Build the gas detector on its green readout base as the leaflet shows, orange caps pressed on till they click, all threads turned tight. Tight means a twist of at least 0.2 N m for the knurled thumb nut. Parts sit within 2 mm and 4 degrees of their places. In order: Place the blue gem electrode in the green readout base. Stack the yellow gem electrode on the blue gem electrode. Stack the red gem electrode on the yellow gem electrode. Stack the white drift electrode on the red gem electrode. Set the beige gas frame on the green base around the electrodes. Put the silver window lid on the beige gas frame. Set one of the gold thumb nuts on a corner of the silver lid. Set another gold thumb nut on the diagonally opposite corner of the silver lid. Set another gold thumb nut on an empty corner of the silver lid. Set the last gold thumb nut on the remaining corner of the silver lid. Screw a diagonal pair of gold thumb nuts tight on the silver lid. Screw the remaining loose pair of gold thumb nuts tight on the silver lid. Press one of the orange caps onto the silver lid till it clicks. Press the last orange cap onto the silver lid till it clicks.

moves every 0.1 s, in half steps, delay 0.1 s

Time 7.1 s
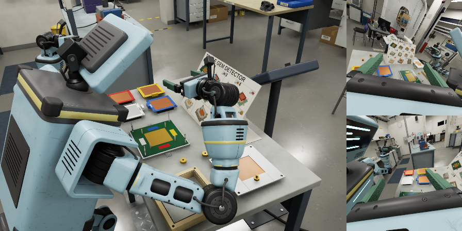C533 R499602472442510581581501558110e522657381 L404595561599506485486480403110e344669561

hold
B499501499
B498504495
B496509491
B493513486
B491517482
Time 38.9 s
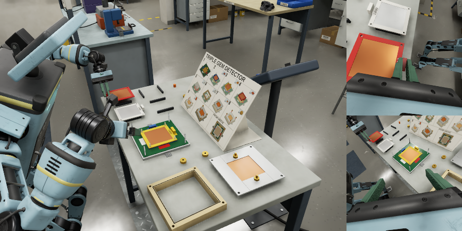C533 R451631436516564575598500479110e398644354 L405671579525577441408500462010e317626629

L500492500e500502500
hold
hold
hold
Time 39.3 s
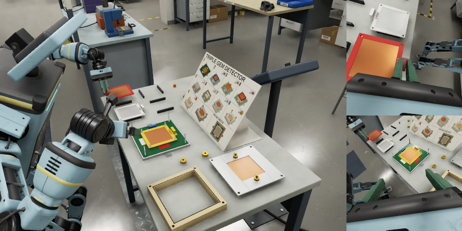C533 R451631436516564575598500479110e397644354 L405669579524577441408500462010e317626629

hold
L502482499
L505466497
L522456479501492497500
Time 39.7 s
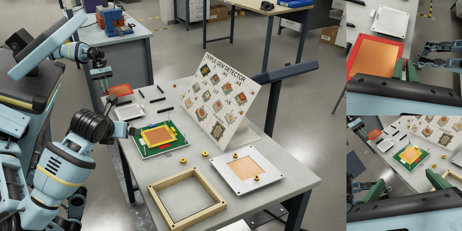C533 R451631436516564575598500479110e397644354 L406666578524577441408500462010e318626630

L542454458499482498500
L559470439500476500500
L569490430500472500500
L573500427500470500500
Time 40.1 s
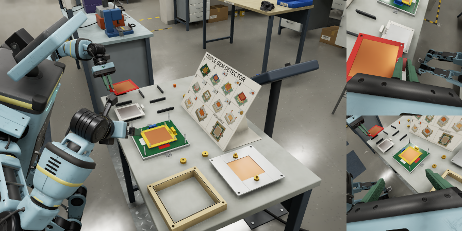C533 R451631436516564575598500479110e397644354 L418659567534577446415500447010e332624633

L575500426500470500500
L573500427499470498500
L573500427499470498500
L573500427500470500500e629490473
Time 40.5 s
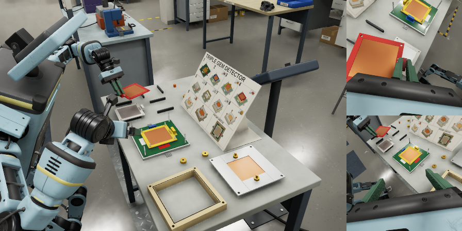C533 R451631436516564575598500479110e397644354 L434659551545577455430500429010e358624632

L573500427500468500500
L570498427501468497500
L567500426500466500500
L565500425500466500500e617490426
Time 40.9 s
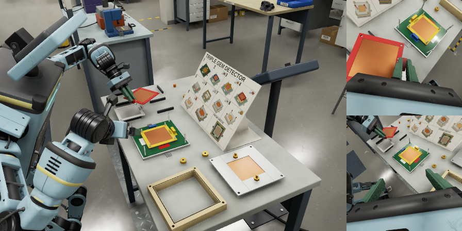C533 R451631436516564575598500479110e397643354 L450659534555577467449499414010e386623622

L562500425502466499500e609488417
L559500424502464499500e602492405
L555500425499464498500e589492399
L550500425499464498500
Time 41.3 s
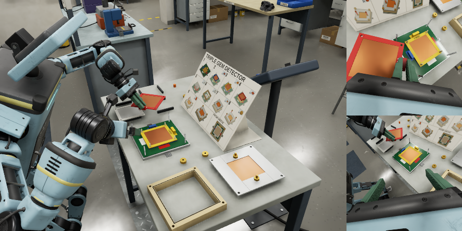C533 R451631436516564575598500479110e398644354 L463659517561577482473499404010e409620601

L546498425500466500500
L541498426500466500500
L538500428499466498500
L536502429500466500500e535492385
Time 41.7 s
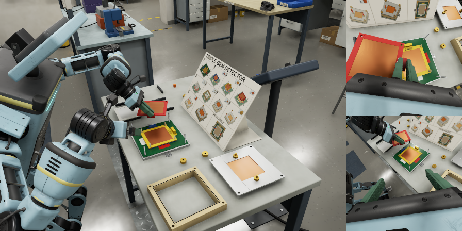C533 R451631436516564575598500479110e398644354 L473659501564577499500499400010e422620577

L535500427500466500500
L533498428501466497500
L533504431501466497500
L530518437500470500500
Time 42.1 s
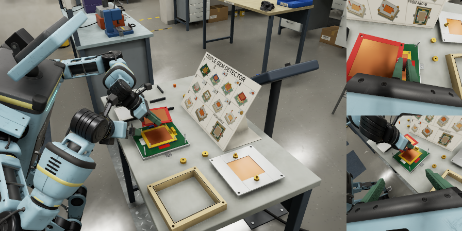C533 R451631436516564575598500479110e397644354 L481659485562577516527499404010e427619550

L523536449500476500500
L513542471499486498500
L505538490
L503522501
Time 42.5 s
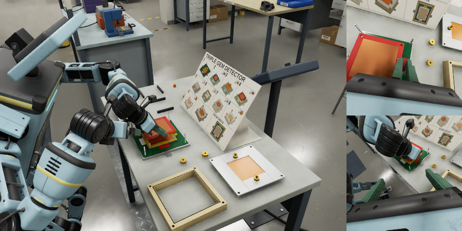C533 R451631436516564575598500479110e397644354 L485667478560576523538498408010e426624537

hold
hold
hold
L498506501501500502500
L498510501
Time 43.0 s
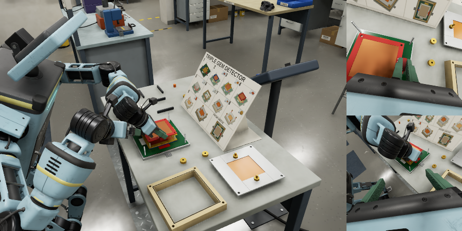C533 R451631436516564575598500479110e397644354 L485668478560577523538498407010e426624538

L500512500
L500514500
L500516500
L500518500
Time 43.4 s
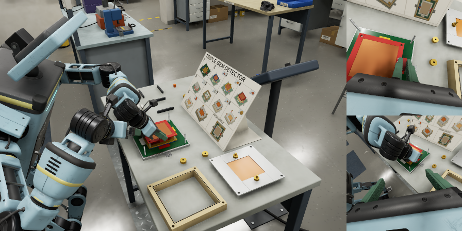C533 R451631436516564575598500479110e397644354 L485671478559577523538499408010e426626537

L500520500
L498520501
L498512501
L500504500
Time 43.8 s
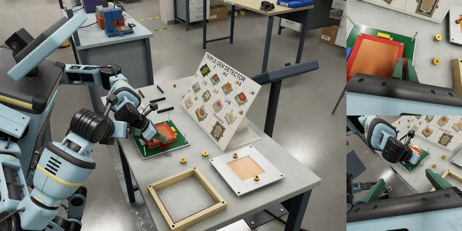C533 R451631436516564575598500479110e397644354 L484675478560577523538499408010e426628537

hold
hold
hold
L500500500500500500511
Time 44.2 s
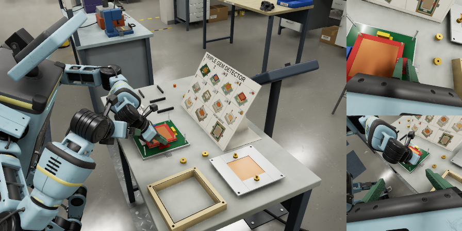C533 R451631436516564575598500479110e397644354 L485676478560577523538499408011e426628537

hold
hold
hold
L500498500
L500486500
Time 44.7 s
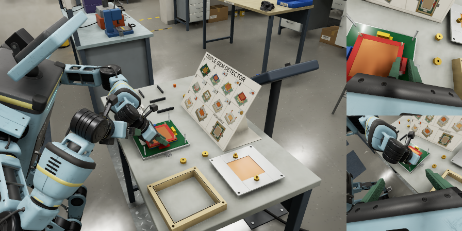C533 R451631436516564575598500479110e397644354 L485676478560577523538499408022e426628537

L500472500
L500466500
L500468500
L500480500
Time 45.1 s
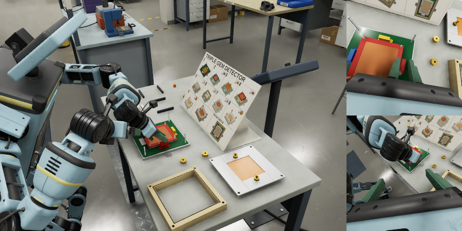C533 R451631436516564575598500479110e397644354 L484670478560577523538499407022e426625537

hold
hold
R501506518500498500460 L496502516502500499521
R502512538500494500460 L491502536
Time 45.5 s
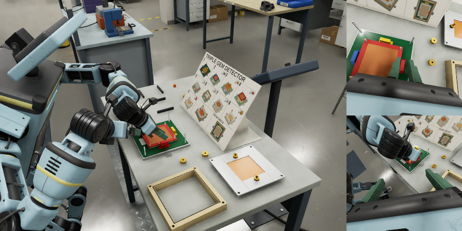C533 R451631436516564575598500479110e398644355 L484668478560577523538499407022e426624539

R502520564498490501460 L485502563501502497500
R503526585497488499460 L478502583501502495500
R504530598497486499460 L477502596501502495500e499492602
R502530599498486501460 L478502598502502496500
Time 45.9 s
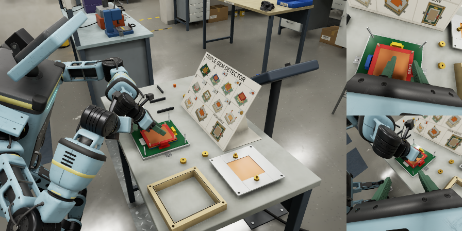C533 R451636452510565575599500487058e410649365 L480668493562574524537499407043e426624558

R502532599498486501500 L481502600504502495500
R504530598497486499500 L487502602504502495500
R504530598497486499500 L494504602502502496500
R504532598500486500500 L501502602501502495500e464494595
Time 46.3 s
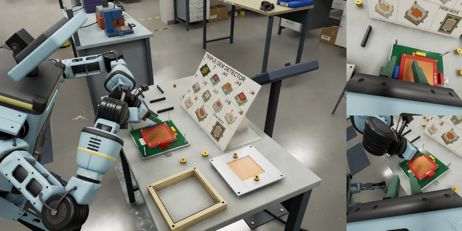C533 R452642474501567575600500498026e423653382 L476669516566571524535499406043e421623580

R504532598500486500500 L510502601501502495500e460492588
R502532599497486499500 L517502602502502496500
R504532598497486499500 L523504599502502496500
R504530598499486498500 L529500597501502495500
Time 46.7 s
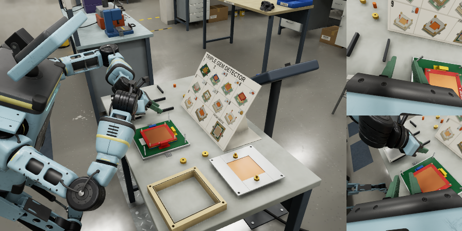C533 R452650496493568573600500510026e430656400 L479669538569569524533499406043e412623598

R504532598499486498500 L538502596502500496500e457500557
R503530597497486499500 L542502592502500496500e463498543
R504532598497486499500 L550500589501502495500e466500537
R504530596499486498500 L553500587
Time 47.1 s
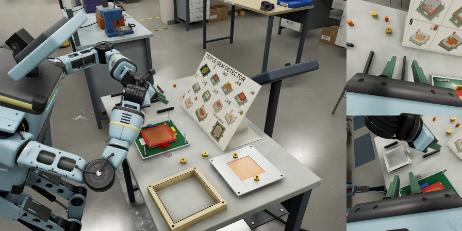C533 R452656518484569571598500521026e434656419 L487670559571566524532500405043e403623609

R504530598500486500500 L556502588502502496500
R504532598500486500500 L558502587502502496500
R503530594499486498500 L555500583500502496500
R505528588499488498500 L556498585501502495500e494500506
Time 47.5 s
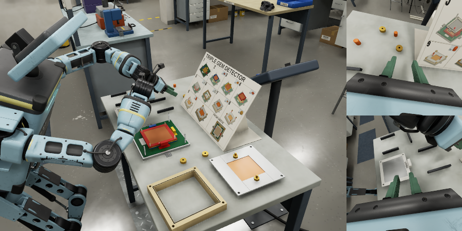C533 R453664540477570568595500532026e434653440 L499670579573564524531500405043e398625613

R503520566499492498500 L555500583e500498500
R503514543499494498500 L557500582502500496500e506502494
R503506520 L556500581501502495500e511506491
L552500574
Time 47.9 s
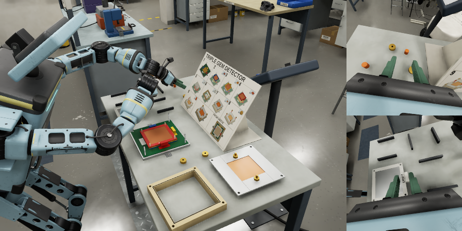C533 R453668553473571565592500539026e432649452 L512670598575561524530500405043e400625612

L539502556
L526500535501500497500
R500500500 L512500516
L503500505
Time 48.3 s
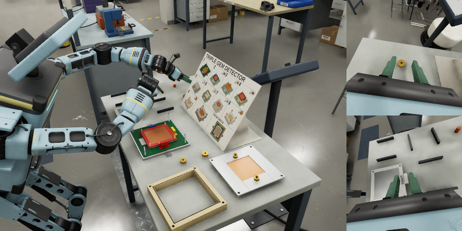C533 R453668553473571566592500538026e432649452 L519670609577560524529500404043e402626610

hold
hold
R499510505
R497522511
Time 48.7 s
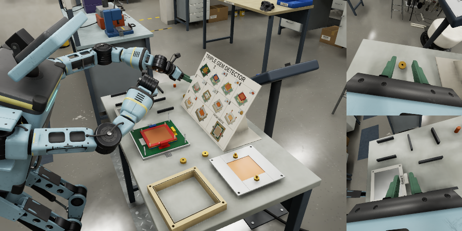C533 R453668554473571566592500538026e432650452 L519670609577560524529500404043e402626610

R495534515
R493540516499500503500
R497538511
R499528505500500500500
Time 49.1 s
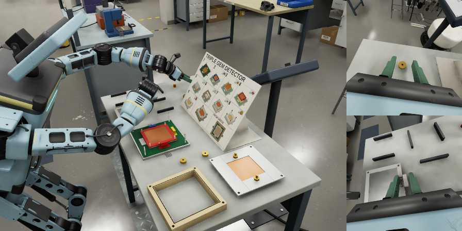C533 R452676557472570565592501538026e430653455 L519670609577560524530500404043e402626610

R498516501
hold
hold
R502500499500500500474
hold
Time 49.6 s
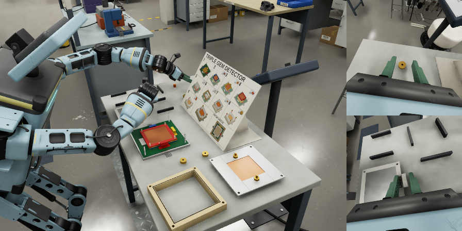C533 R452678557472570565592501538026e429654455 L519670609577560524529500404043e402626610

hold
hold
R500496500
R500482500
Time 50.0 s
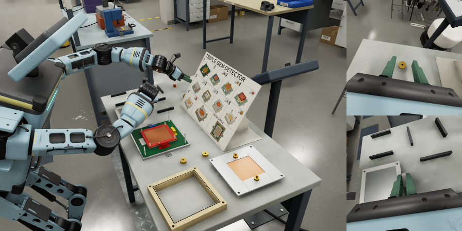C533 R452678557472570565592501538010e430653455 L519670609577560524529500404043e402626610

R500466500
R498458501
R498460501
R500476500
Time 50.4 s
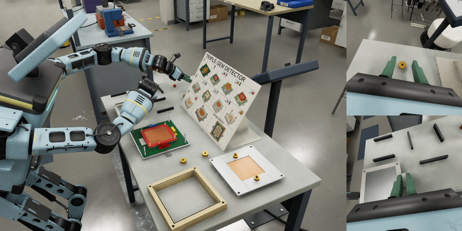C533 R452671557472570565592501538010e431649455 L519670609577560524529500404043e402626610

hold
hold
R500482500
R501466497500504500500
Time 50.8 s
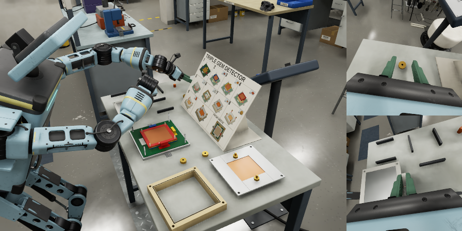C533 R452669557472570565592501538010e431648455 L519670609577560524530500404043e402626610

R503468489500516500500
R506482482500528500500
R507492477500534500500
R508498474500536500500e505524455
